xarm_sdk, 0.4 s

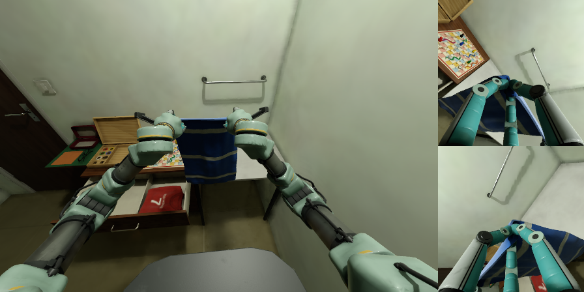R 628 -117 662, 95 0 -30, -30 0 -95, 0, tips 0 -4 147, 6 3 149, -11 8 148. L 628 120 662, 95 0 -30, 30 0 95, 2, tips 0 4 147, 8 -8 147, -10 -6 147. Base. Head -5 40. Camera 111 -12 957, 76 -6 -65, -9 -100 0
right.set_servo_cartesian([628.1, -117.0, 662.1, -107.7, 0.0, -89.8])
right.set_gripper_position(1)
right.move_thumb(0.0, -3.7, 146.8)
right.move_index(6.1, 3.3, 148.9)
right.move_middle(-10.9, 8.1, 147.9)
left.set_servo_cartesian([627.6, 119.6, 661.9, 107.6, -0.2, 90.0])
left.set_gripper_position(12)
left.move_thumb(0.0, 4.0, 146.8)
left.move_index(7.7, -8.0, 146.8)
left.move_middle(-10.0, -6.5, 146.8)
base.move(0.0, 0.0, 0.0)
head.move(-5.0, 40.1)

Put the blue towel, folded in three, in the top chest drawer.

right.set_servo_cartesian([628.6, -117.5, 661.5, -107.7, 0.0, -89.8])
right.set_gripper_position(330)
right.move_thumb(0.0, 29.2, 119.9)
right.move_index(-36.5, -21.0, 101.1)
right.move_middle(30.1, -17.3, 106.7)
left.set_servo_cartesian([628.2, 120.9, 661.5, 107.5, -0.1, 90.1])
left.set_gripper_position(290)
left.move_thumb(0.0, -29.8, 119.9)
left.move_index(-30.3, 17.5, 106.4)
left.move_middle(28.2, 16.6, 107.6)
base.move(10.8, 70.2, 0.0)
